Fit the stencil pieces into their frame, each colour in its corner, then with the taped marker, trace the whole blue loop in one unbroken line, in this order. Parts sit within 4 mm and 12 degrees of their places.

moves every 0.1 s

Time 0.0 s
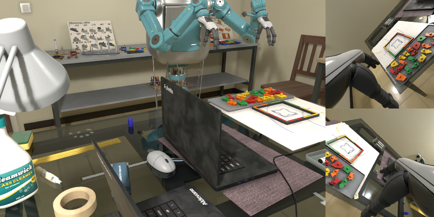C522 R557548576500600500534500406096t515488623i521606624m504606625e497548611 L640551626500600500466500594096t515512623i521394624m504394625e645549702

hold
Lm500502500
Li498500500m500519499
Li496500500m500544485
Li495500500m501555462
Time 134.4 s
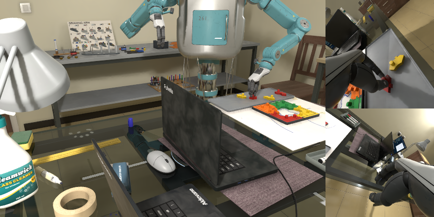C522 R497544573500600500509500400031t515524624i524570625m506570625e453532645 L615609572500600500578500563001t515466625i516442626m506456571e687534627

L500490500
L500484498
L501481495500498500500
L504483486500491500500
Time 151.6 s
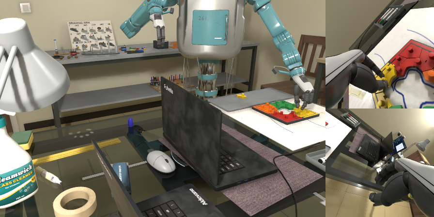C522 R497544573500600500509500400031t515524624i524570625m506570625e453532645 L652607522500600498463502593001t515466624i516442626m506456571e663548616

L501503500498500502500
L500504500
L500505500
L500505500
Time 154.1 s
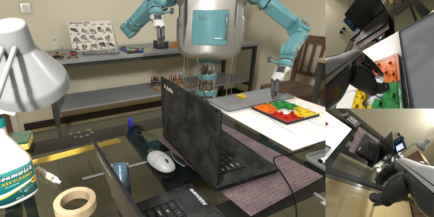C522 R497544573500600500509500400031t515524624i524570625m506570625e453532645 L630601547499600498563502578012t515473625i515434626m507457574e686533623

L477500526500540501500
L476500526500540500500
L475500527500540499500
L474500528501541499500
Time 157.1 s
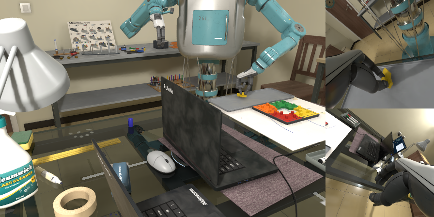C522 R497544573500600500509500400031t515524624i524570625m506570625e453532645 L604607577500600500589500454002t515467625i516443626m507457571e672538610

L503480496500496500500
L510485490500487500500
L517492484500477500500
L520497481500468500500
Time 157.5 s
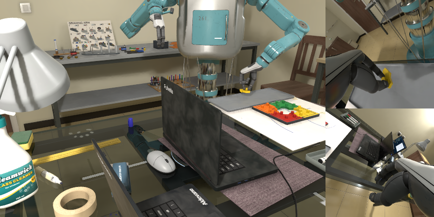C522 R497544573500600500509500400031t515524624i524570625m506570625e453532645 L608600573500600500596500471001t515467625i516443626m507457571e678535612

L521499480500464500500
L520500481500462500500
L519500481500461500500
L518500482500461500500
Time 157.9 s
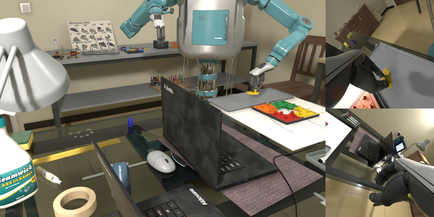C522 R497544573500600500509500400031t515524624i524570625m506570625e453532645 L616600565501600501597499525001t515467625i516443626m507457571e685531619

L517500484500462500500
L516500485500462500500
L516500484499461500500
L516500484499461500500
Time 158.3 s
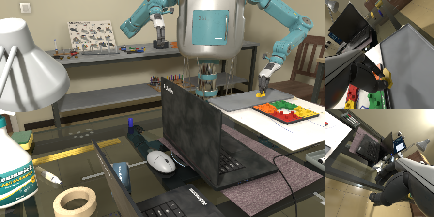C522 R497544573500600500509500400031t515524624i524570625m506570625e453532645 L623600558500600501569499573001t515467625i516443626m507457571e688532625

L516500484500461500500
L516500484500461500500
L516500484500461499500
L517501485500460499500
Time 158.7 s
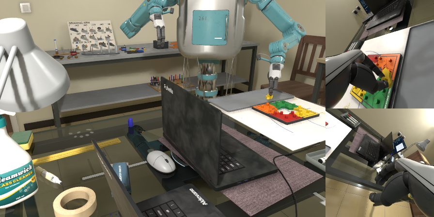C522 R497544573500600500509500400031t515524624i524570625m506570625e453532645 L630600551499600501519500598001t515467625i516443626m507457571e681541631

L517501484500460499500
L517501484501461499500
L517500483501461499500
L517501483501461499500
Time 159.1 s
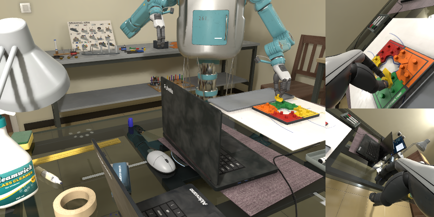C522 R497544573500600500509500400031t515524624i524570625m506570625e453532645 L637600545499600501470499595001t515467625i516443626m507457571e668552630

L518501482500461499500
L519501480500461499500
L520503480501463499500
L517507482501470499500
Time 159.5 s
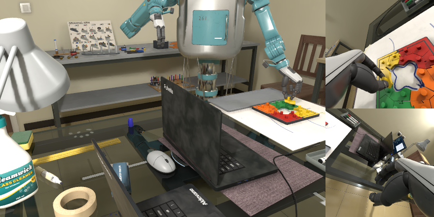C522 R497544573500600500509500400031t515524624i524570625m506570625e453532645 L646601536499600500420499560001t515467625i516443626m507457571e653555620

L514511486501479499500
L507514492501489499500t501497499m500500499
L502514497
L499509500500499500500
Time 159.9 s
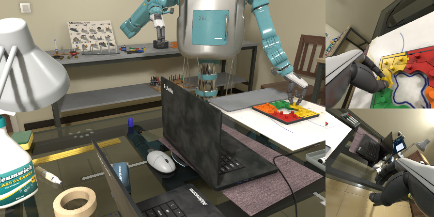C522 R497544573500600500509500400031t515524624i524570625m506570625e453532645 L650606532500600501409500543001t515467624i516443626m507457571e647554614

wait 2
L500500500
hold
L500501501499501500500
L500501501498501500500
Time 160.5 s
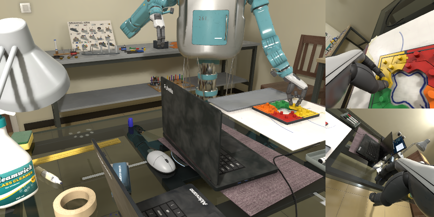C522 R497544573500600500509500400031t515524624i524570625m506570625e453532645 L650607532500600501409500542001t516467624i516443626m507457570e647554614

L500502501498501500500
L500503501
L500505500
L500505500
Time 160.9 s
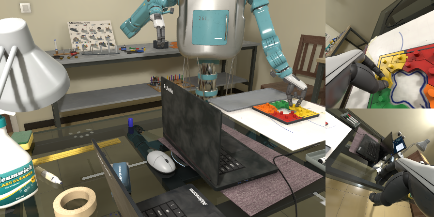C522 R497544573500600500509500400031t515524624i524570625m506570625e453532645 L650608533500600498410501543001t516467624i516443626m507457570e648555615

L500505500
L500505500
L500504500
hold
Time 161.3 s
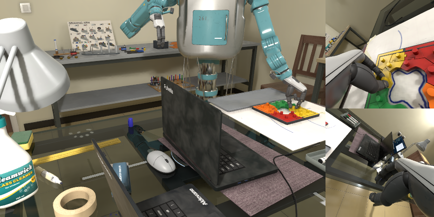C522 R497544573500600500509500400031t515524624i524570625m506570625e453532645 L650610533500600499410501543001t516467624i516443626m507457570e647555615

hold
R494500504500502500500t500501500i500499500m500499500 Lt500498499i500503499
R486500508500504500500t500503500 L501499500t500499500i500501500
R474500516500508500500t500501500 L500498500t500501500i500499500
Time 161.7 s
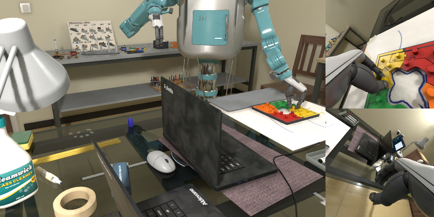C522 R494544574500600500506500400030t515525624i524570625m506570625e452532648 L650610533500600498410501543002t515467624i516443626m507457570e647555615

R463500523500512500500t500504500i500499500m500498500 L500497500t500501500i500498500
R454500528500516500500t500499500m500500501 L500490500t500502500i500498500
R450500530500519500500 L500482499500502500500t500503500i499497500e508497499
R448500531500522500500m500501500e490483551 L499474494500509500500t500506500i499492500m500500501e513494498
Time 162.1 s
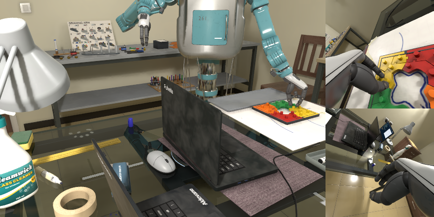C522 R476544585500600500484500401028t515526624i524569625m506569626e444524667 L650606532500600498410500544005t515469625i516441626m507457570e649555615

R448500531501524500500e501496545 L498469487500517500500i499493499m500500502e517492496
R448500532501525501500e509508538 L494468480500528500500t500502500
R447501532501526501500 L491469477500536500500t500499500m500500502
R446501532501527501500 L488469479500540500500m500500502
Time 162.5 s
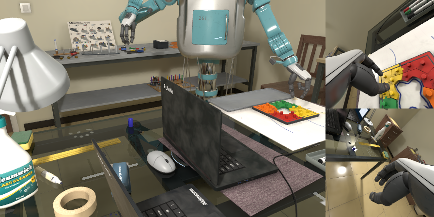C522 R454544598500600499451500413029t515525624i524569625m506570625e446526684 L648593525499600499432501574012t515473624i515434625m507457573e657550613

R447501532501527500500 L485469482500542500500
R447502532501526500500 L483470488500542500500
R447505532501525501500 L482471493500542500500
R448509532501524501500 L482470500500542500500
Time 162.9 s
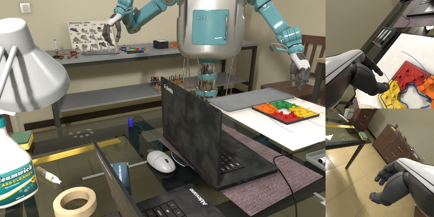C522 R434544610501600500425500434029t515525624i524569625m506570625e452531691 L642582520500600499479501598012t515472624i515434625m507457574e667543611

R450514531500522500500 L483470505500542500500
R457522527500519500500 L485470511500541501500
R466529521501515501500e510508509 L487471515500541501500
R480527512501510501500e508506506 L490473518501539501500
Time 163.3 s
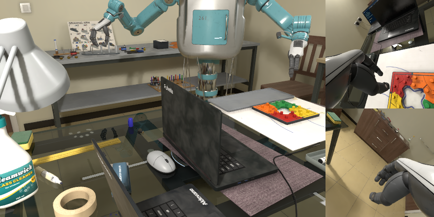C522 R415551621500600499409500458029t515525624i524569625m506570625e456534696 L635569523500600499538501592012t515472624i515434625m507457574e676534609

R492522505500506500500e506506503 L494477519501534500500
R498512501500503500500 L497483515501525500500
L499489510501516501500
L500494505501508501500
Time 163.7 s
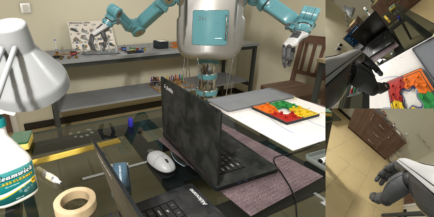C522 R411558624500600500406500466029t515525624i524569625m506570625e458536696 L633560530500600499575500566012t515472624i515434625m507457574e680529608

hold
hold
hold
B500499501
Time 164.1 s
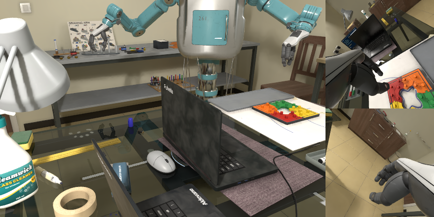C522 R411558624500600500406500466029t515525624i524569625m506570625e458536696 L633560531500600500577500564012t515472624i515434625m507457574e680529608

B503496506
L500500500 B509490515
B516482526
B523475536
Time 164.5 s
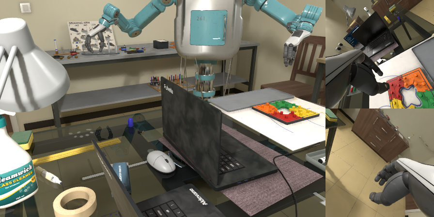C522 R408558610500600500408500460029t515525624i524569625m506570625e452536688 L635560531500600500573500569012t515472624i515434625m507457574e678529610

B529469545
B534464554
B538460561
B542457566
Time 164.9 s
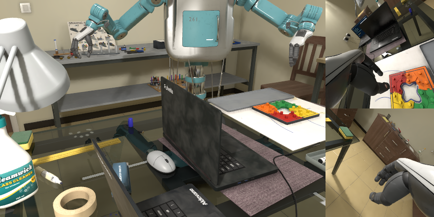C522 R402558570500600500416500445029t515525624i524569625m506570625e433536656 L639560530500600500560500580012t515472624i515434625m507457574e669529615

B545455570
B547453572
B547453573
B546453572
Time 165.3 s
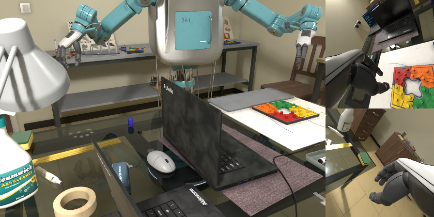C522 R405558516500600500431500428029t515525624i524569625m506570625e417536608 L646560531500600500540500591012t515472624i515434625m507457574e655529620

B545455570
B542457566
B538461560
B533465553
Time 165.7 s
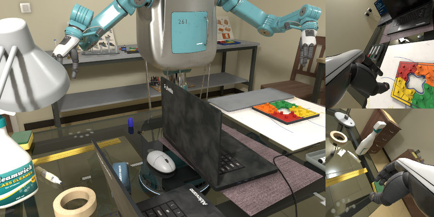C522 R417558475500600500445500417029t515525624i524569625m506570625e411536562 L650560532500600500524500597012t515472624i515434625m507457574e643529622

B528471545
B522476536
B516483525
B509490515
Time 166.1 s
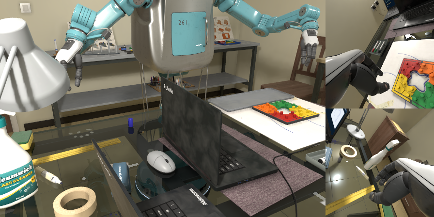C522 R428558449500600500455500411029t515525624i524569625m506570625e412536536 L654560533500600500512500599012t515472624i515434625m507457574e635529622

hold
hold
hold
hold
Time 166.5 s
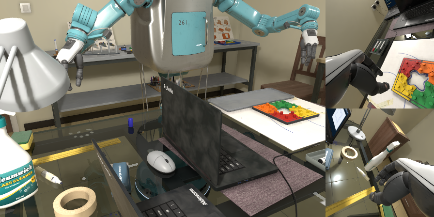C522 R429558449500600500455500410029t515525624i524569625m506570625e413536534 L654560534500600500512500599012t515472624i515434625m507457574e635529622

hold
hold
hold
R500501500 L500501500
R500506500e508514499 L500507500e501506500
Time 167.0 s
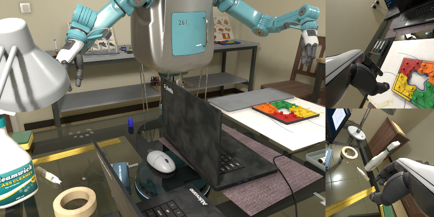C522 R429558449500600500456500410029t515525624i524569625m506570625e413536534 L654560534500600500511500599012t515472624i515434625m507457574e635529622

R500514500e514529498 L500515500e502514500
R500522499e517537497 L500523500e503520501
R501527499e517538498 L501527499e503522501
R500527500e516536499 L500527500e502523501
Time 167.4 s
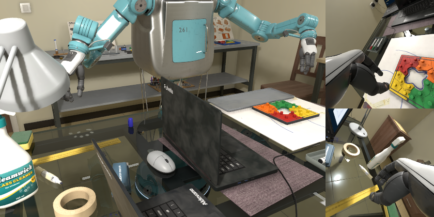C522 R429567448500600500455500410029t515525624i524569625m506570625e419550533 L654569534500600500511500599012t515472624i515434625m507457574e636536623

R500524500e513532498 L500524500e503521501
R500521500e511529497 L500521500e504520501
R500521500e512530497 L500521500e504520501
R500518500e512530496 L500517501e504519501
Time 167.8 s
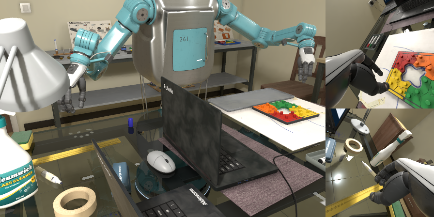C522 R429577449500600500456500410029t515525624i524569625m506570625e425563533 L654579534500600500511500599012t515472624i515434625m507457574e637545623

R500511500e511525494 L500510501e505513501
Re508514495
R499500501 L500499500
hold
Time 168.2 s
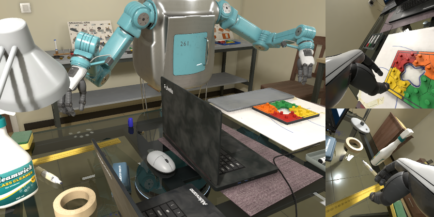C522 R429579449500600500455500410029t515525624i524569625m506570625e428570531 L654581534500600500511500599012t515472624i515434625m507457574e638549624

hold
R501501499
R500501499
R497503495
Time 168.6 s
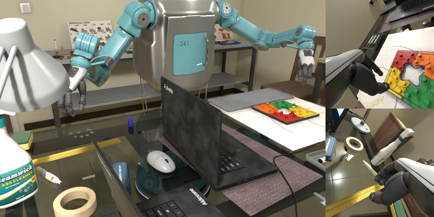C522 R429579448500600500455500410029t515525624i524569625m506570625e428570531 L654581534500600500511500599012t515472624i515434625m507457574e638549624

R493507490500501500500
R487514479500503500500
R481521470500504500500
R476526463500504500500
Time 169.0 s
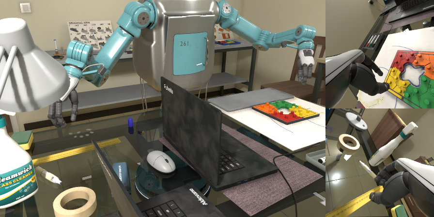C522 R423586439500600501452501412029t515525624i524569625m506570625e428569527 L654581534500600500511500599012t515472624i515434625m507457574e638549624

R473528458499504500500
R472530457499505501500
R473530458499505501500
R478528465499504501500
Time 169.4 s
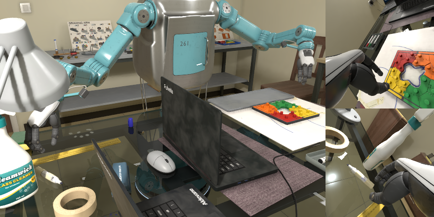C522 R411598421500600501446501416029t515525624i524569625m506570625e430565514 L654581534500600500511500599012t515472624i515434625m507457574e638549624

R483525474499503500500
R490521485
R496516494
R500510499
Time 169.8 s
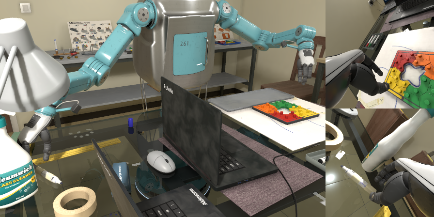C522 R408607416501600500445501417029t515525624i524569625m506570625e432562508 L654581534500600500511500599012t515472624i515434625m507457574e638549624

hold
hold
hold
R500504499
R501509498
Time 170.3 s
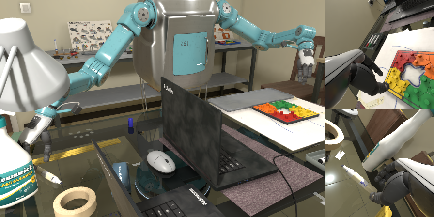C522 R408607415500600500445500417029t515525624i524569625m506570625e433563508 L654581534500600500511500599012t515472624i515434625m507457574e638549624

R501512499
R500512499500501501500
R499511500
R499508500500500500500
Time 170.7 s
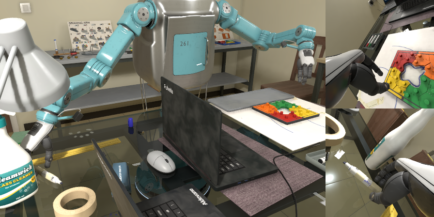C522 R408612415500600500444500417029t515525624i524569625m506570625e434563507 L654581534500600500511500599012t515472624i515434625m507457574e638549624

R500505500
R500503499
hold
hold
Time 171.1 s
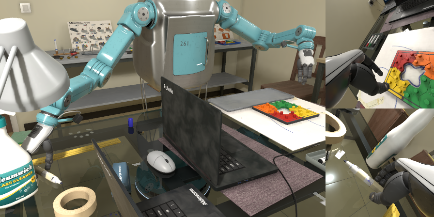C522 R408614415500600500444500417030t515524624i524569625m506569625e435563507 L654581534500600500511500599012t515472624i515434625m507457574e638549624

Rt500502500i500499500m500497500
Rt500504500i500497500m500495500
hold
Rt500504500i500497500m500495500
Rt500503500i500497500m500495500
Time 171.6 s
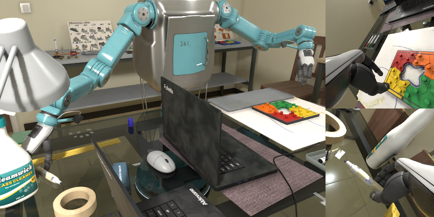C522 R408614415500600500444500417022t515528624i524566625m506564625e435563507 L654581534500600500511500599012t515472624i515434625m507457574e638549624

Rt500503500i500497500m500495500
Rt500499500i500497500m501500500
Ri500496500m500501500
Rt500501500i500501500m500499500
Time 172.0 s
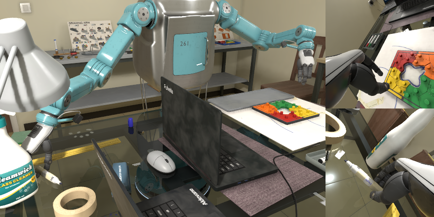C522 R408614415500600500444500417020t515527624i524563625m507562625e435563507 L654581534500600500511500599012t515472624i515434625m507457574e638549624

Rt500505499i500501500m500496499
Rt501509498i500499499m500495498
Ri500497499
hold
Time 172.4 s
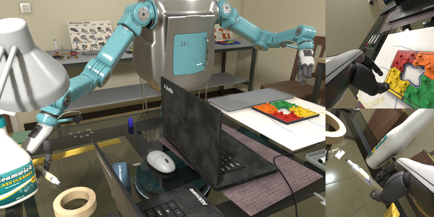C522 R408614415500600500444500417018t516529624i524563625m507561625e435563507 L654581534500600500511500599012t515472624i515434625m507457574e638549624

hold
R501500502
R503499504
R505498508
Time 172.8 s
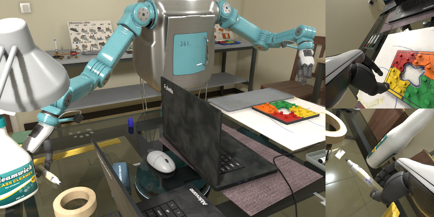C522 R409614416500600500444500417018t516529624i524563625m507561625e434564508 L654581534500600500511500599012t515472624i515434625m507457574e638549624

R507499510
R508500511
R508501511
R505502508
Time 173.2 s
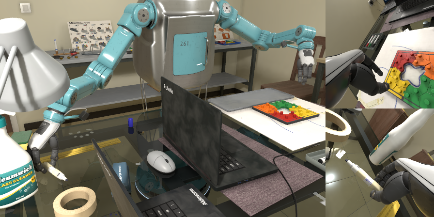C522 R411613420500600500444500417018t516529624i524563625m507561625e434567513 L654581534500600500511500599012t515472624i515434625m507457574e638549624

R503501504
R501501501
hold
hold
Rt500504500i500499500m500498500
